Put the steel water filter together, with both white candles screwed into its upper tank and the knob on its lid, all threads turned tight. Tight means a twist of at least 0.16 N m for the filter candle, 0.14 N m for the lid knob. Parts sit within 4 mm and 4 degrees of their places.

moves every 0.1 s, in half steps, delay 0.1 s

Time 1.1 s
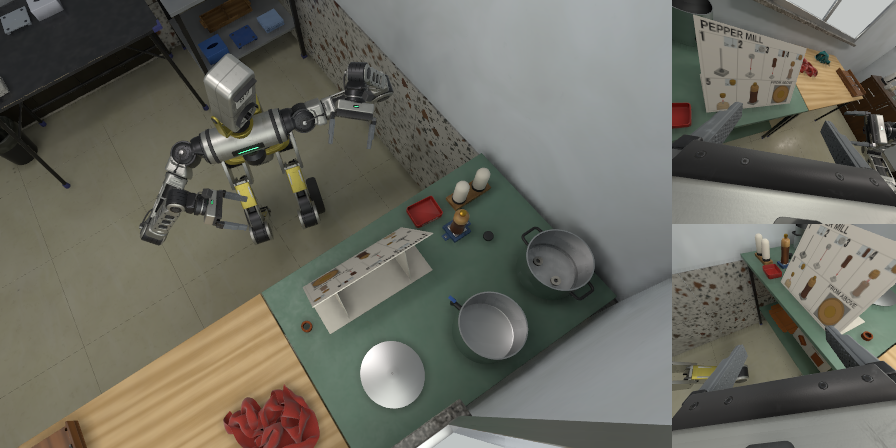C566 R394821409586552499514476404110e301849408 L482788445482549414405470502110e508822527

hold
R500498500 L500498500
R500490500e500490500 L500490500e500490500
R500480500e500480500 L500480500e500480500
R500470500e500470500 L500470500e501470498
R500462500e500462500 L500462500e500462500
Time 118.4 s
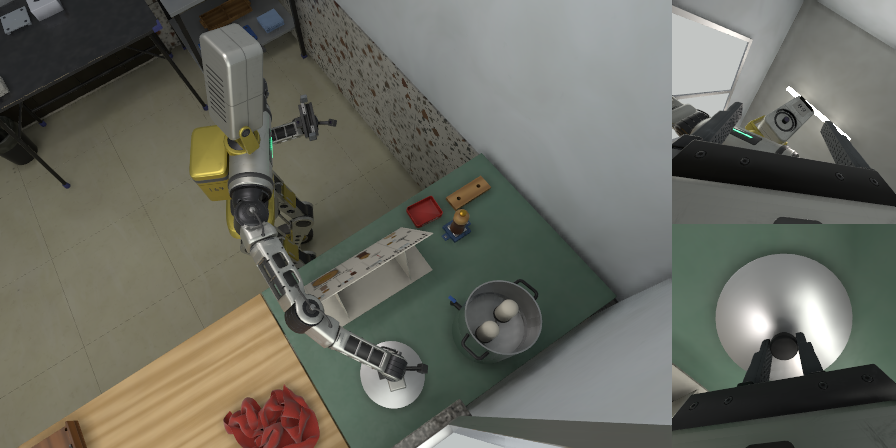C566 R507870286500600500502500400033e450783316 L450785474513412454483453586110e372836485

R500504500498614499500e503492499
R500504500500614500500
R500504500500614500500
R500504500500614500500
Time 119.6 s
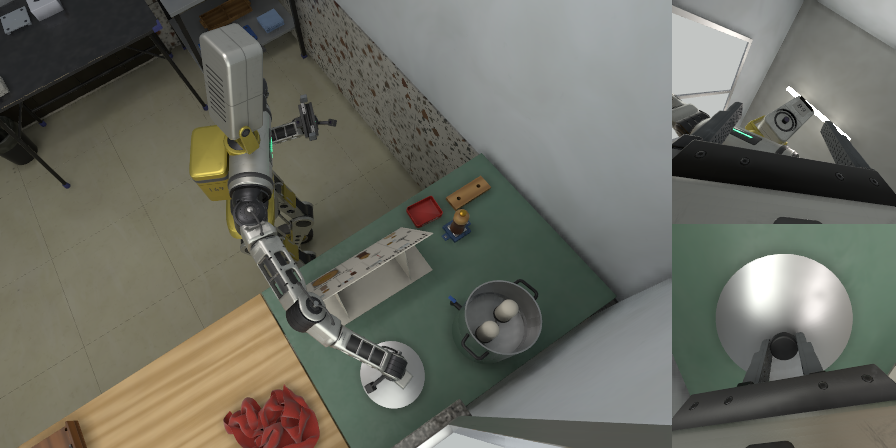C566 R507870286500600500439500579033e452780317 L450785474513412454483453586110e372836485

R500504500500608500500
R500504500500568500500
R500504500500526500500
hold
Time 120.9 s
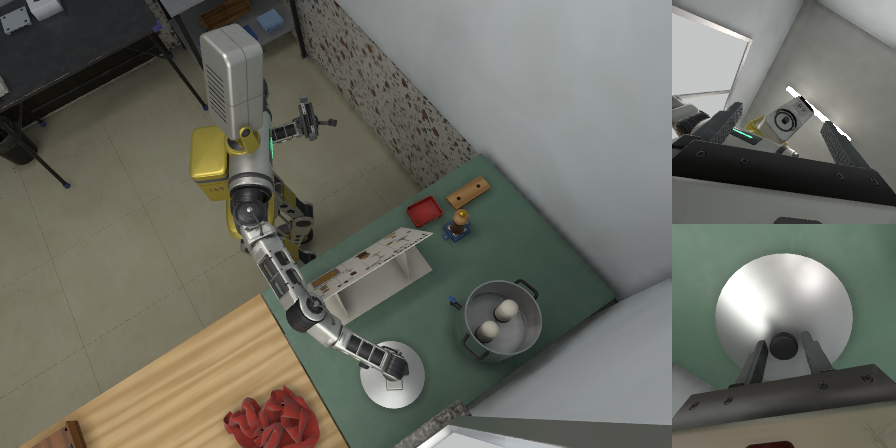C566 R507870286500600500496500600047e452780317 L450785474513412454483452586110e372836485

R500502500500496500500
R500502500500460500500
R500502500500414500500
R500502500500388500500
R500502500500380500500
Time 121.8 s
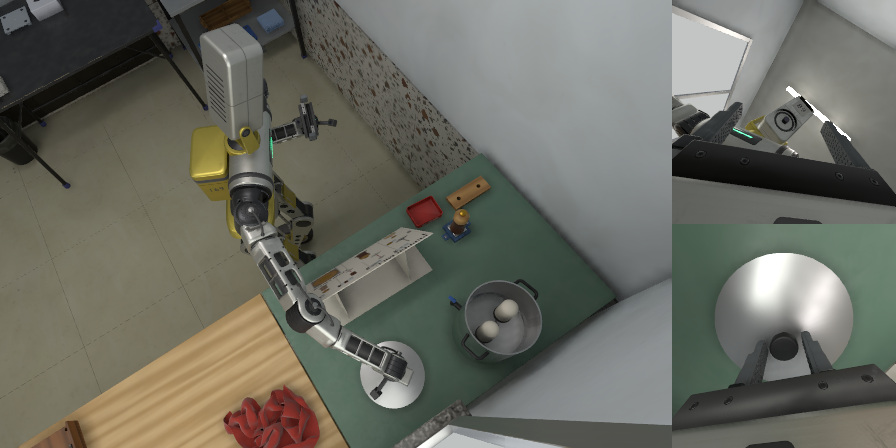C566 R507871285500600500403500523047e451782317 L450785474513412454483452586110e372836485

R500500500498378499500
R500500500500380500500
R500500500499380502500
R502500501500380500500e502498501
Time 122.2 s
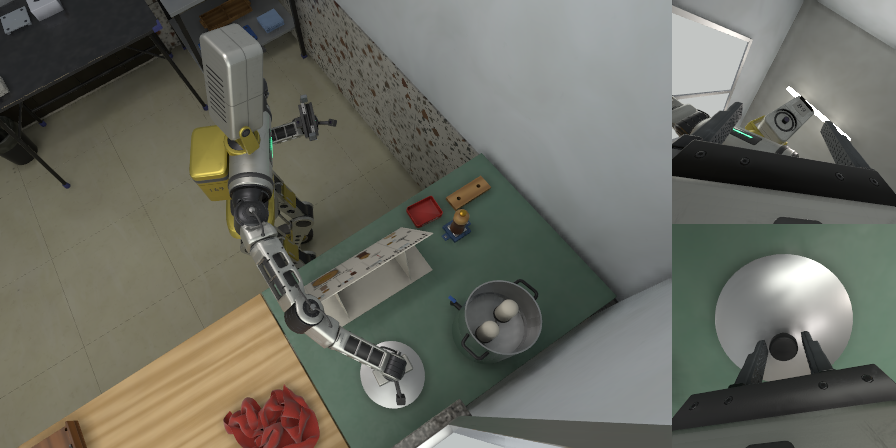C566 R507871286500600500421500439047e450783316 L450785474513412454483452586110e372836485

R500500500500380500500
R500498500500378500500
R500500500500378500500
R500500500500380500500
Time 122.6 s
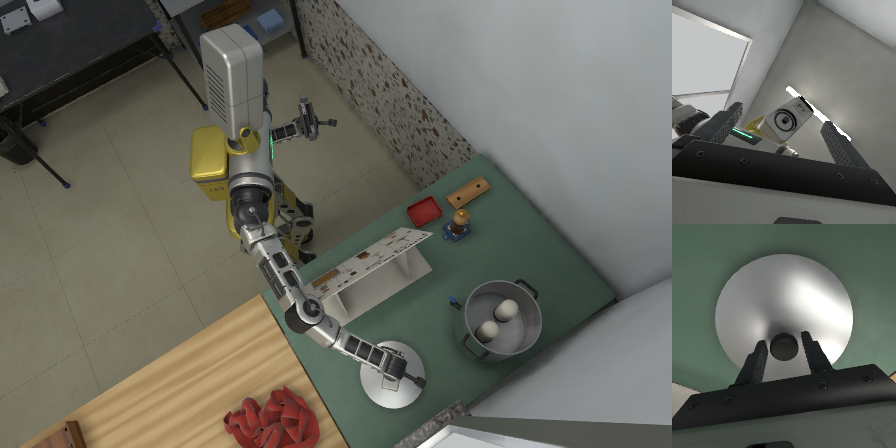C566 R507870286500600500498500400047e450783316 L450785474513412454483452586110e372836485

R500500500500380500500
R500500500500380500500
R500500500500380500500
R500500500500378500500
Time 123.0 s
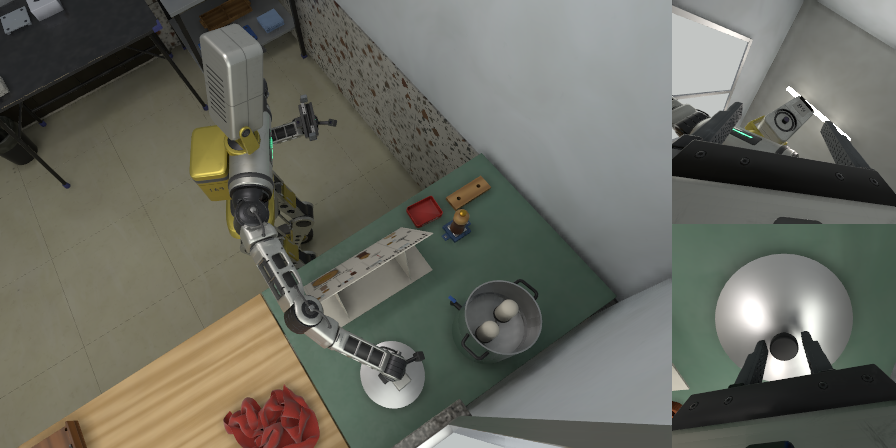C566 R507870286500600500576500435047e449783316 L450785474513412454483452586110e372836485

R498500499500378500500
R500498500500380500500e502494501
R500498500500380500500
R502500501500382500476
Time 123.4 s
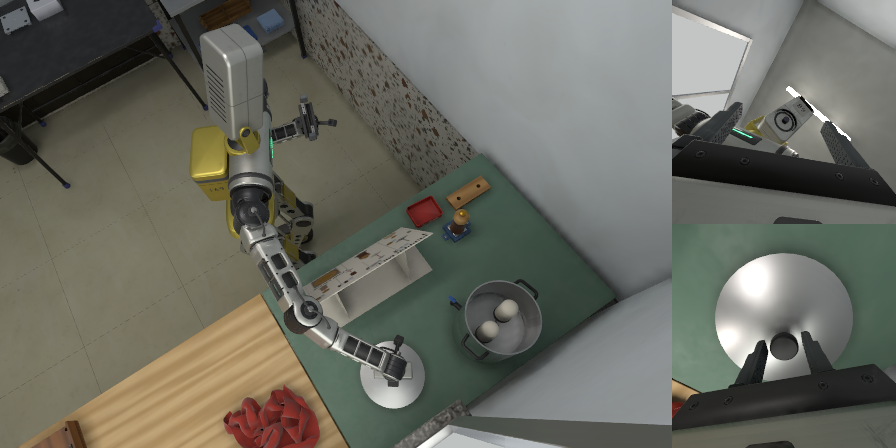C566 R507870286500600500598500519047e449783316 L450785474513412454483452586110e372836485

R500502500500420500500
R500500500500466500500
hold
hold
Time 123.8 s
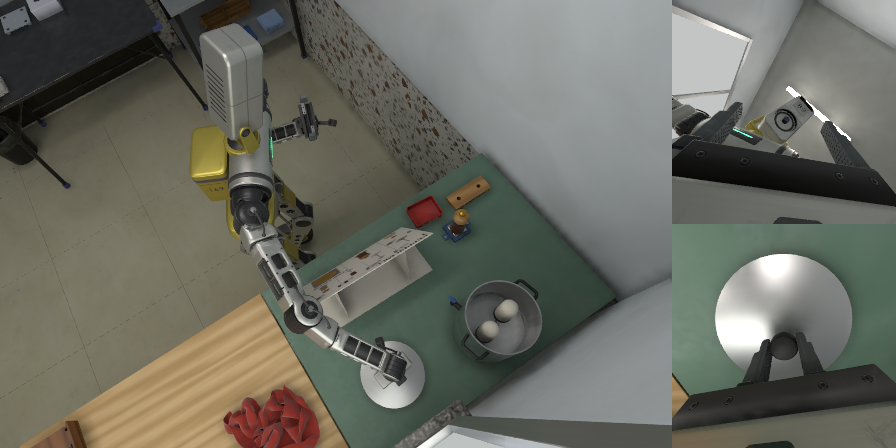C566 R507870286500600500579500562034e449784316 L450785474513412454483452586110e372836485

R500502500500516500500
R500504500500538500500
R500504500500570500500
R500504500500598500500
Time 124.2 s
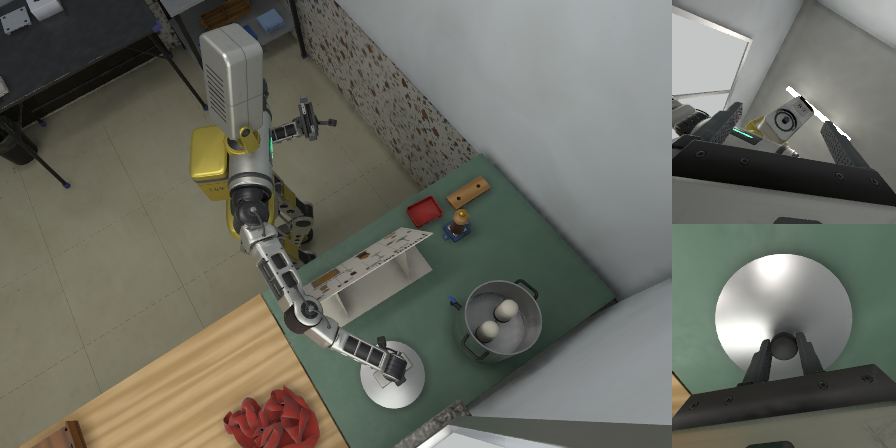C566 R507870286500600500589500546034e449784316 L450785474513412454483453586110e372836485

R500504500500614500500
R500504500500618500500
R500504500500618500500
R500506500500618500500
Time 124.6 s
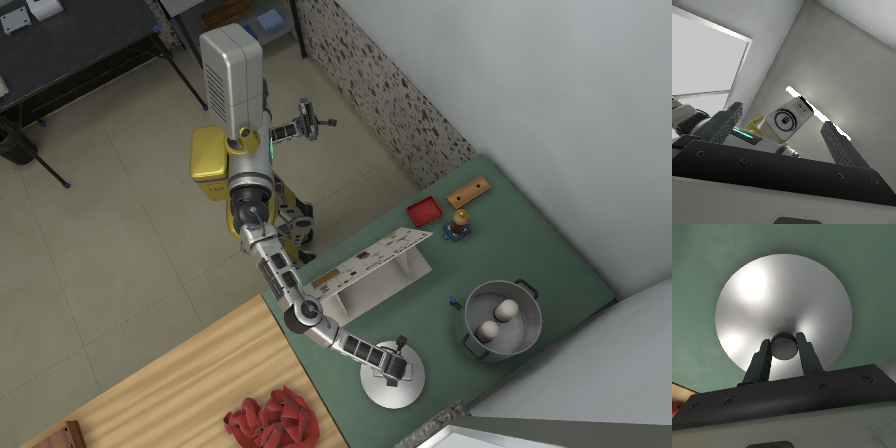C566 R507870286500600500594500466034e449783316 L450785474513412454483453586110e372836485

R500506500500618500500
R500506500500618500500e508494503
R500506500500618500500
R500506500500620500500
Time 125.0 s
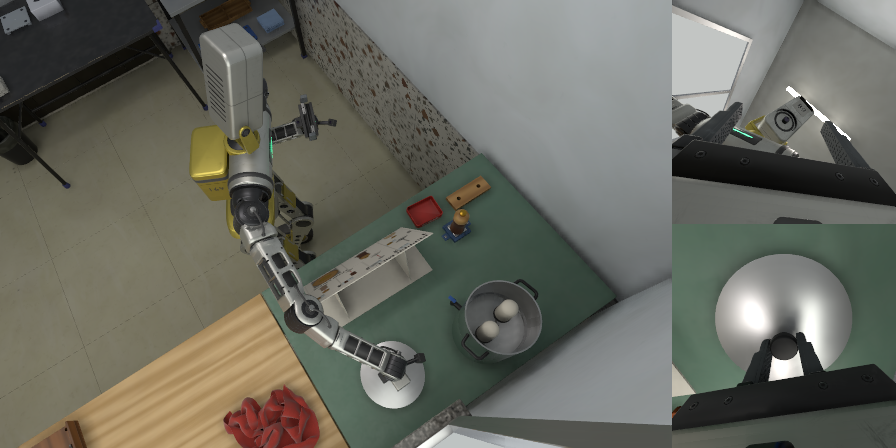C566 R507870286500600500536500407034e450782316 L450785474513412454483453586110e372836485

R500506500500620500500
R500506500500618500500
R500506500500618500500
R500506500501618498500
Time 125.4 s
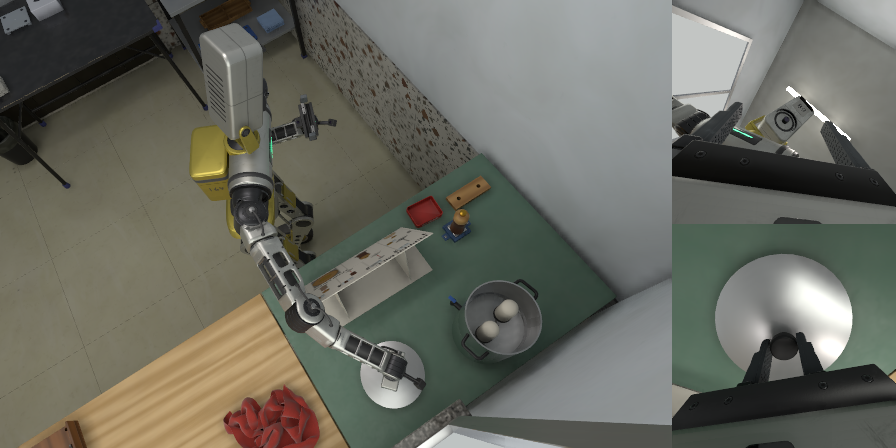C566 R507870286500600500452500413034e451782317 L450785474513412454483453586110e372836485

R500506500501618498500
R500506500501620498500
R500506500501620498500
R500506500501618498500
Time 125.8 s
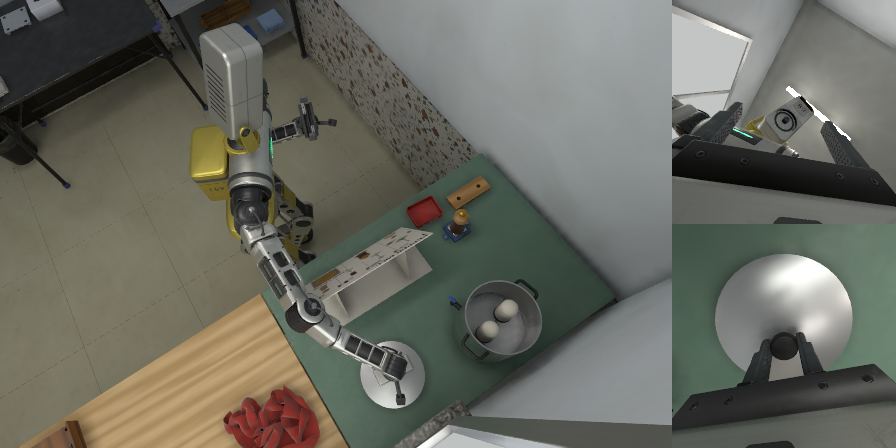C566 R507870286500600500402500481034e451782317 L450785474513412454483453586110e372836485

R500506500501618498500e504496501
R500506500500620500500
R500506500498620499500
R500506500498618499500
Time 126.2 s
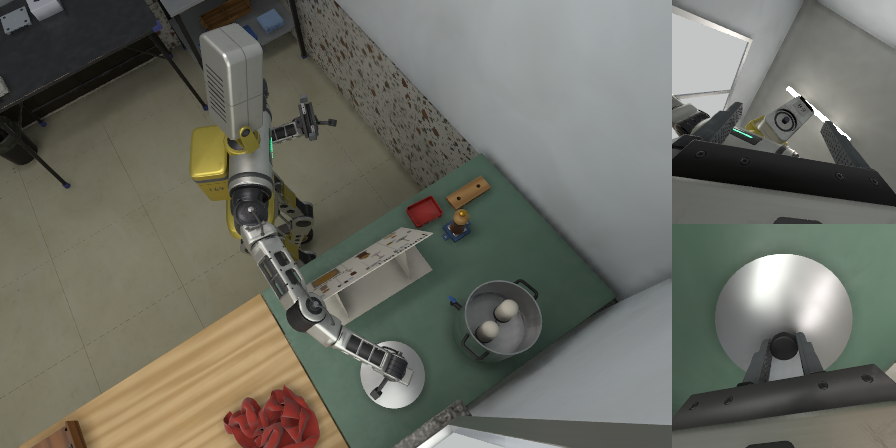C566 R507870286500600500422500562034e452781317 L450785474513412454483453586110e372836485

R500506500498618499500
R500506500498616499500
R500506500498580499500
R500506500498534499500
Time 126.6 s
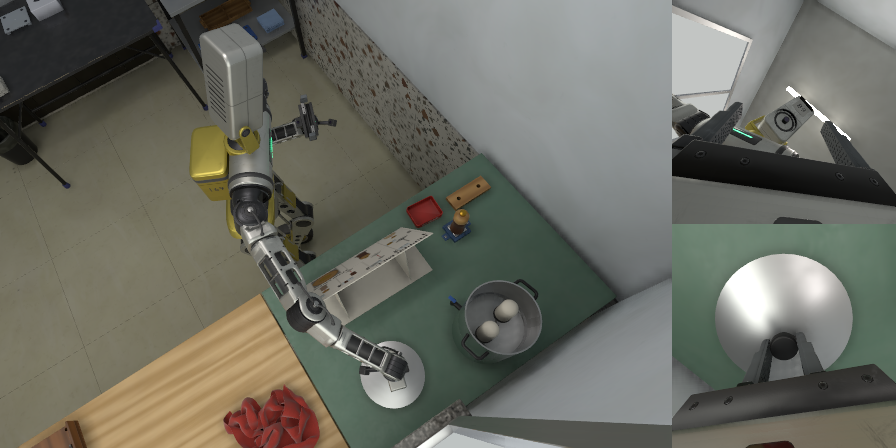C566 R507870286500600500493500600034e452781317 L450785474513412454483453586110e372836485

hold
hold
R500500500500500500500
hold
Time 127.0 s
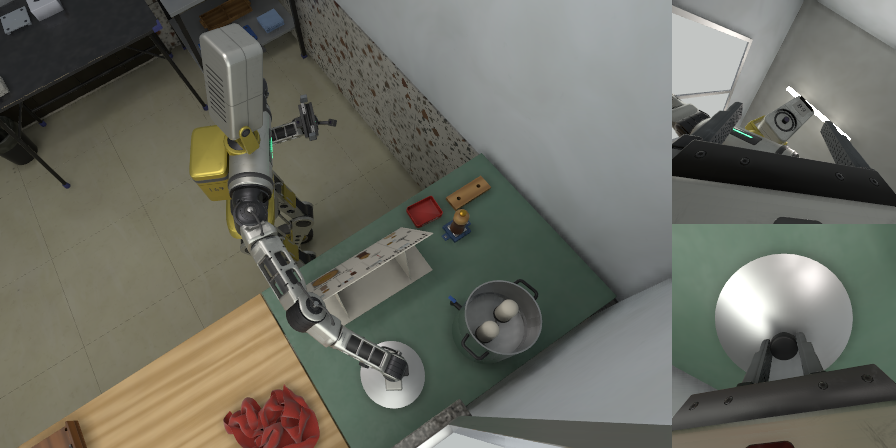C566 R507870286500600500500500600034e452781317 L450785474513412454483452586110e372836485

hold
hold
R500500500500500500514
hold
hold
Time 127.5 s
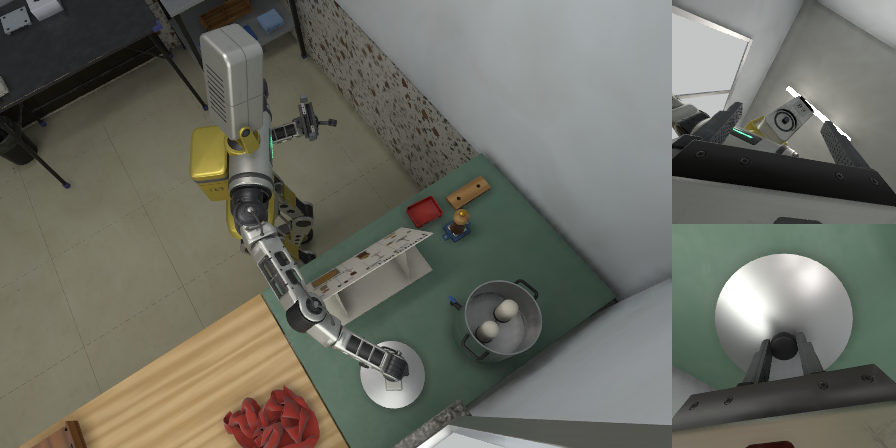C566 R507870286500600500500500600048e452781317 L450785474513412454483452586110e372836485

hold
hold
R500502500498468499500
R500504500498420499500
R500504500500390500500
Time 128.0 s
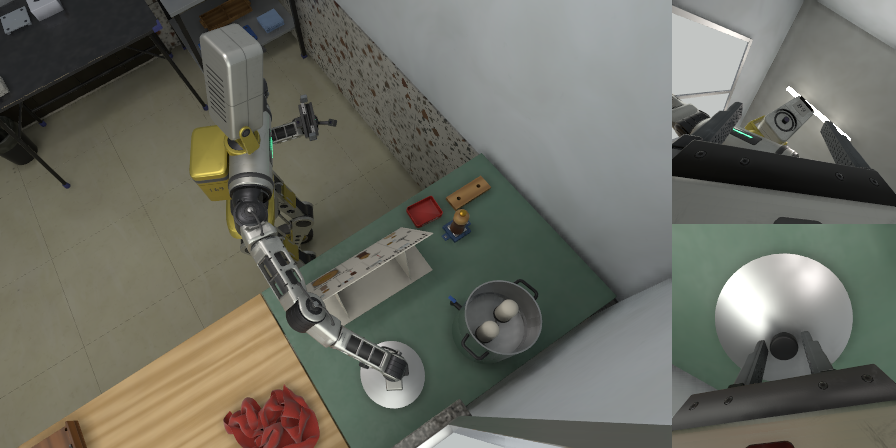C566 R507871286501600500483500599048e451781317 L450785474513412454483452586110e372836485

R500502500499380502500
R500500500499378502500
R500500500500378500500
R501500498500378500500
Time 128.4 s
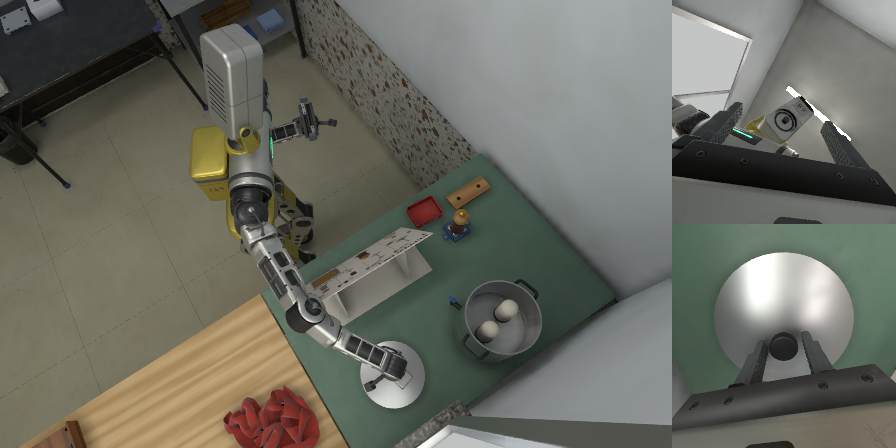C566 R507871286500600500413500550048e451782317 L450785474513412454483452586110e372836485

R501500498500378500500
R500500500500378500500
R499500502500380500500
R500500500500380500500
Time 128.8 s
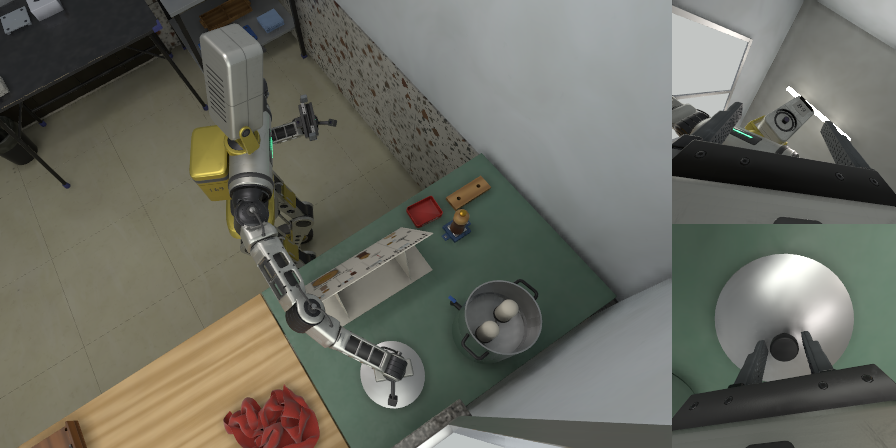C566 R507871286500600500407500464048e450783316 L450785474513412454483452586110e372836485

R500500500500378500500
R502500501500378500500e499496502
R500500500500378500500
R502498501500378500500
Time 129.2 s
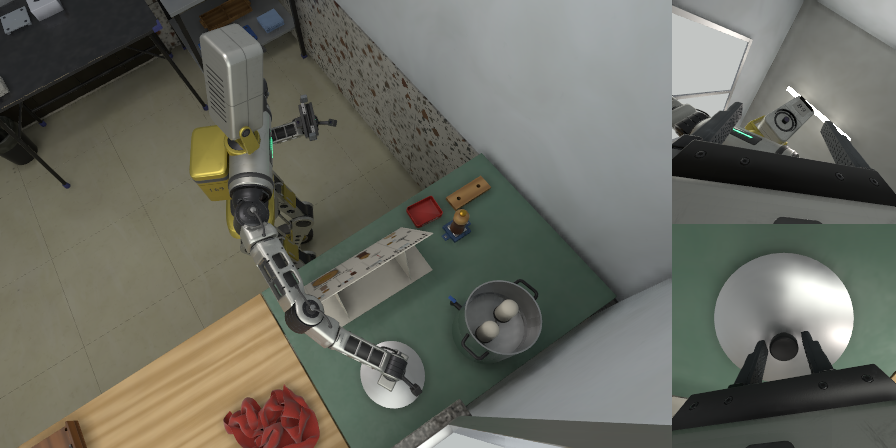C566 R507871286500600500470500405048e450783316 L450785474513412454483452586110e372836485

R498500499500378500500
R498500499500378500500
R500500500500380500500
R500500500500380500500
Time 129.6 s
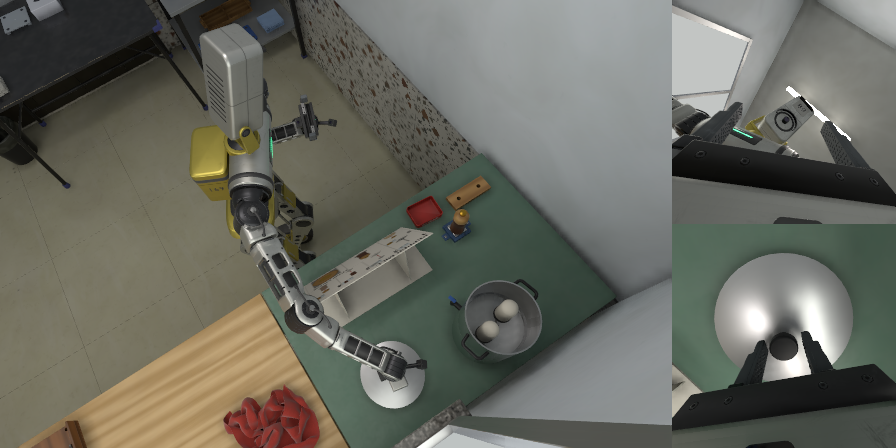C566 R507871286500600500556500417048e450784316 L450785474513412454483452586110e372836485

R500498500500378500500
R500498500500378500500
R500500500500378500500
R500500500500378500500e502494501
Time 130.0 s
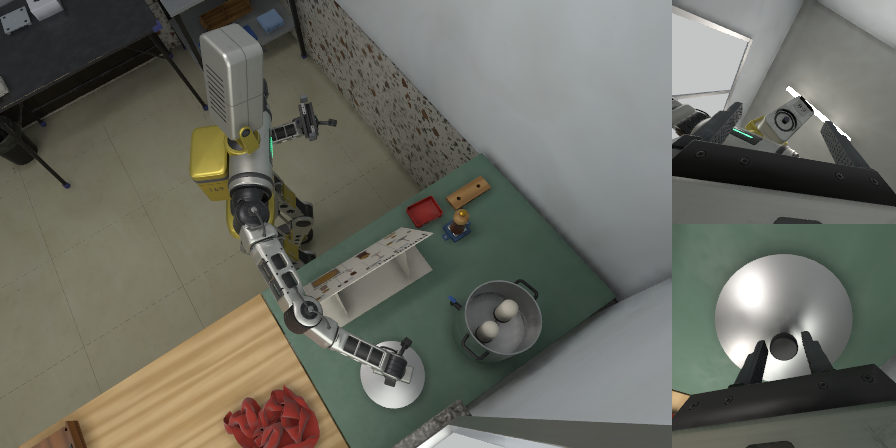C566 R507871286500600500600500492048e449784316 L450785474513412454483452586110e372836485

R500500500500380500476
R500500500500410500500
R498500499500458500500
hold
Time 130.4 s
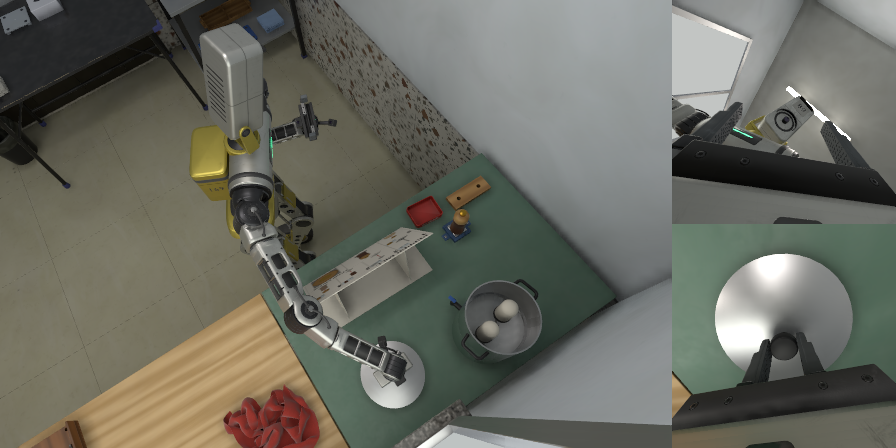C566 R507870286500600500579500561034e449784316 L450785474513412454483452586110e372836485

hold
R500502500500512500500
R500504500500532500500
R500504500500562500500
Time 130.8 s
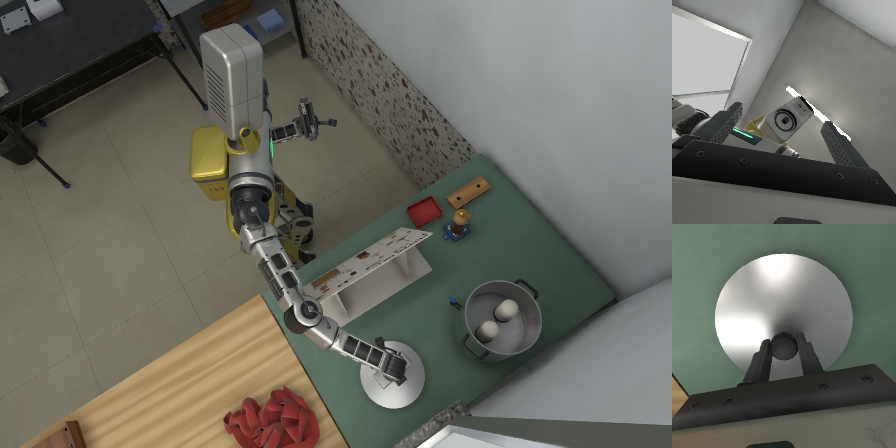C566 R507870286500600500582500557033e449784316 L450785474513412454483452586110e372836485

R500506500500592500500
R500506500500612500500
R500506500500618500500
R500506500500618500500
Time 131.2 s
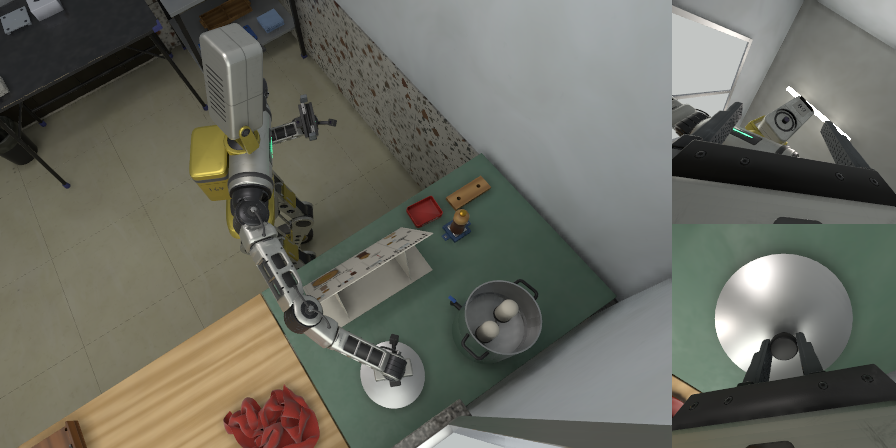C566 R507870286500600500600500491033e449784316 L450785474513412454483453586110e372836485

R500506500500618500500
R500506500500618500500
R500506500500618500500
R500506500500620500500
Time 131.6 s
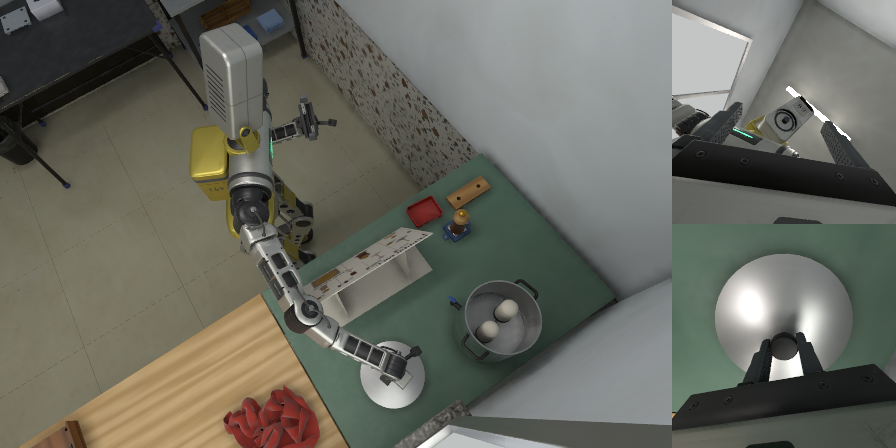C566 R507871286500600500558500419033e450784316 L450785474513412454483453586110e372836485

R500506500500620500500e503496502
R500506500500618500500
R500506500500618500500
R500506500500618500500
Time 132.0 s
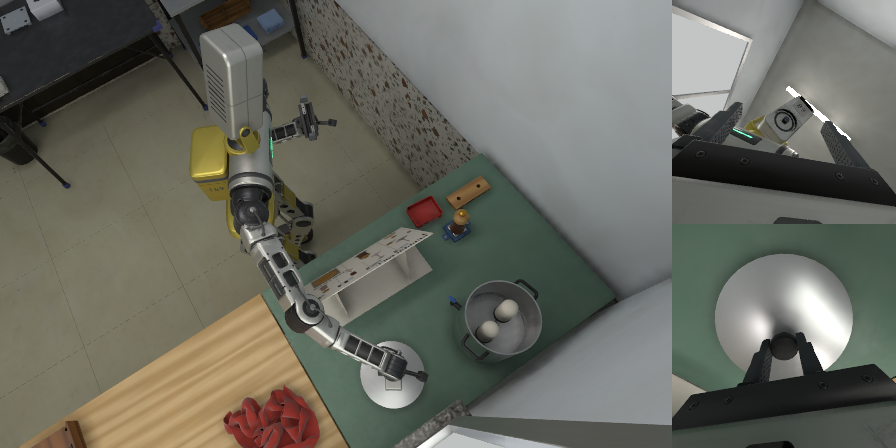C566 R507871286500600500476500403033e450783316 L450785474513412454483453586110e372836485

R500506500500618500500
R500506500500620500500
R500506500500620500500
R500506500500618500500e505492503
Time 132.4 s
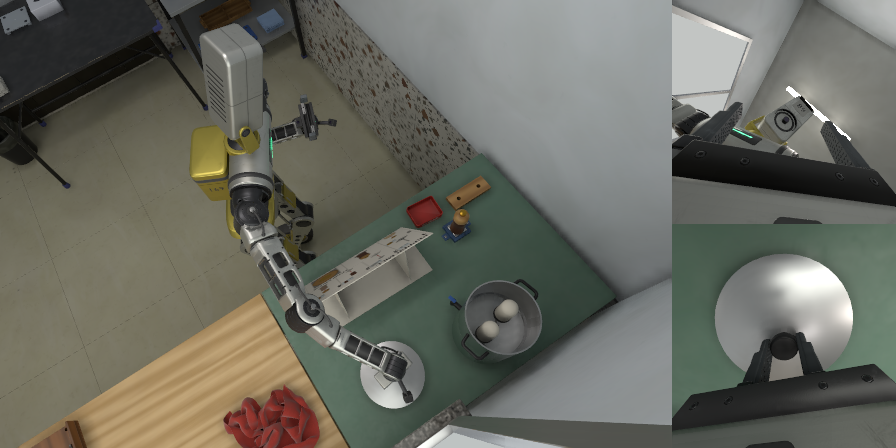C566 R507871285500600500410500456033e451783317 L450785474513412454483453586110e372836485

R500506500500618500500
R500506500500618500500
R500506500498618499500
R500506500498620499500
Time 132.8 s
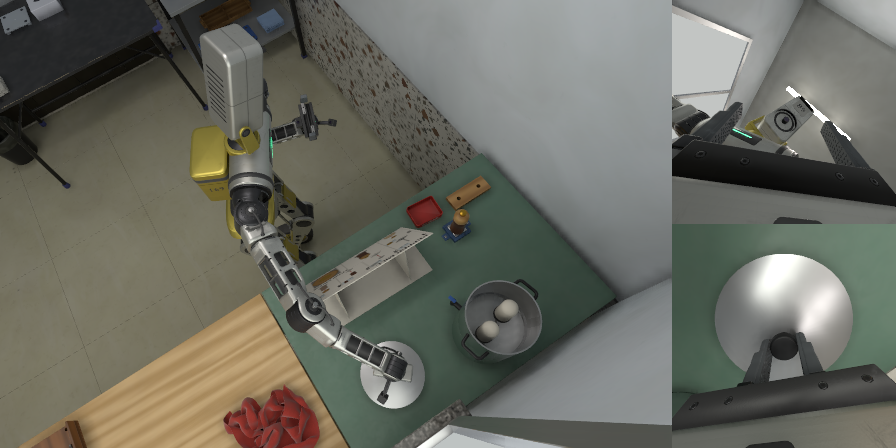C566 R507871286500600500408500539033e451782317 L450785474513412454483453586110e372836485

R500506500500620500500
R502506501500618500500
R502506501498618499500
R500506500498588499500
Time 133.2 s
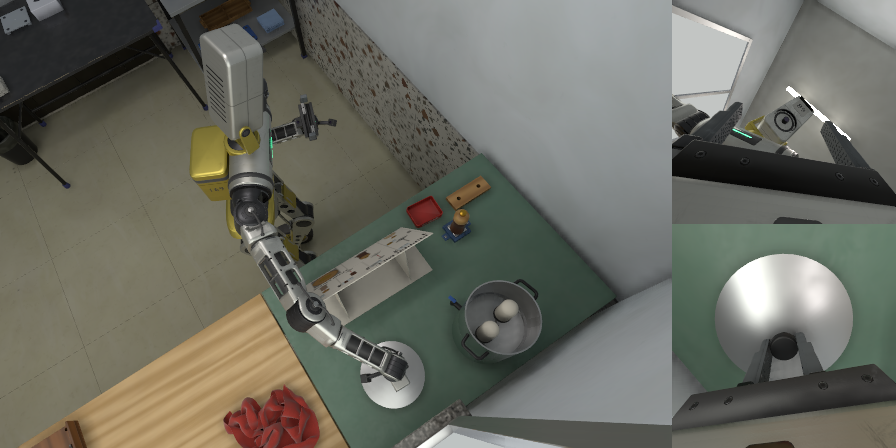C566 R507871286500600500471500596033e452781317 L450785474513412454483453586110e372836485

R500506500498542499500
hold
hold
R500500500500500500500
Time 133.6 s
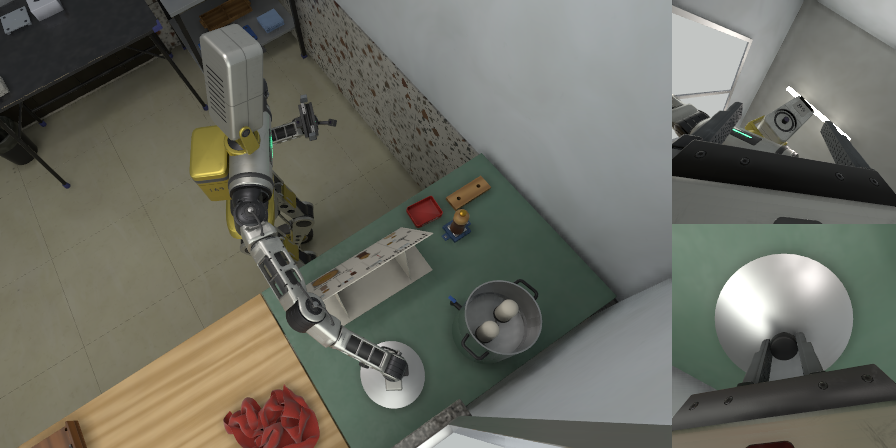C566 R507871286500600500500500600033e451781317 L450785474513412454483453586110e372836485

hold
hold
hold
hold
R500500500500500500514
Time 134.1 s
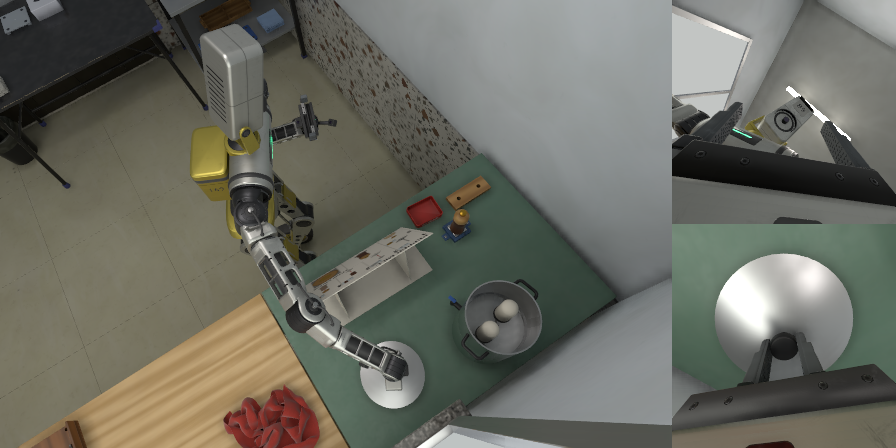C566 R507871286500600500500500600033e451781317 L450785474513412454483452586110e372836485

hold
hold
hold
R500502500500478500500
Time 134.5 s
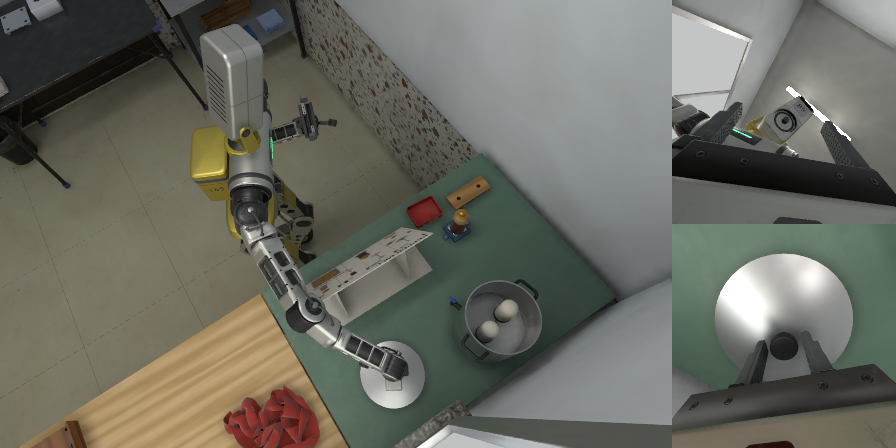C566 R507871286500600500500500600047e451781317 L450785474513412454483452586110e372836485

R500504500500432500500
R500504500498394499500
R502502501498380499500
R500500500500378500500
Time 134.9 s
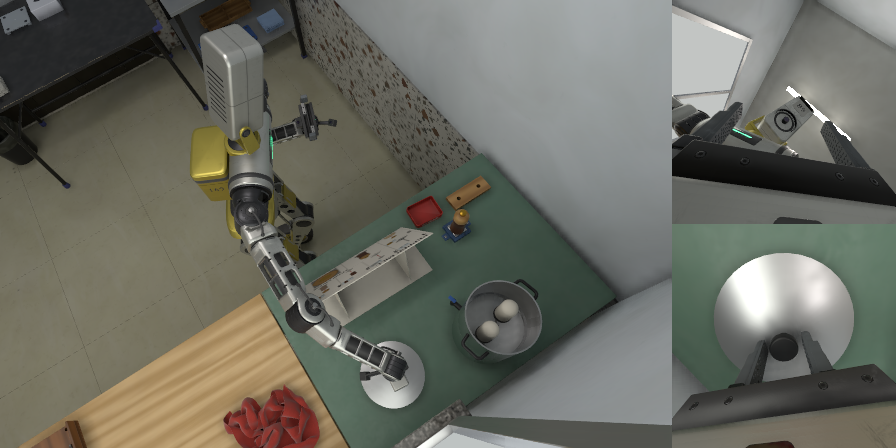C566 R507871286501600500438501579047e451782316 L450785474513412454483452586110e372836485

R500500500499378502500
R501500498500378500500
R500500500500378500500
R500500500500378500500
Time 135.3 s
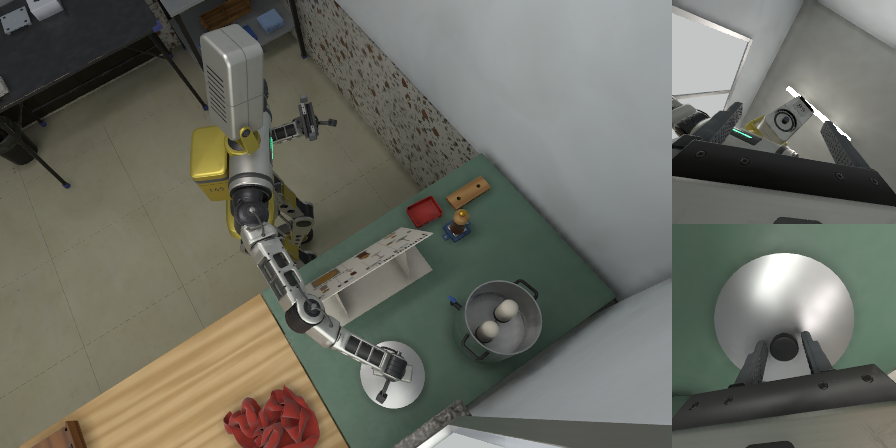C566 R507871286500600500400500501047e450783316 L450785474513412454483452586110e372836485

R500500500500378500500
R500500500500380500500
R502500501500380500500
R500500500498378499500e501494498
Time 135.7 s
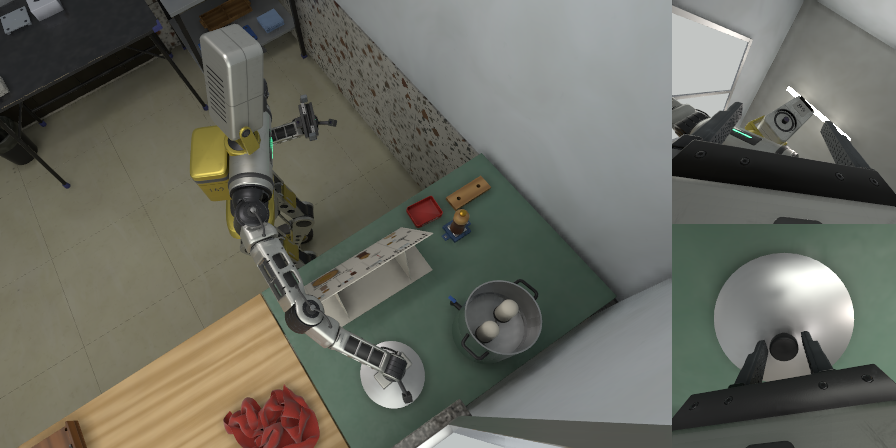C566 R507871286500600500437500423047e450784316 L450785474513412454483452586110e372836485

R500500500498378499500
R500498500500378500500
R500500500499378502500
R500500500500378500500
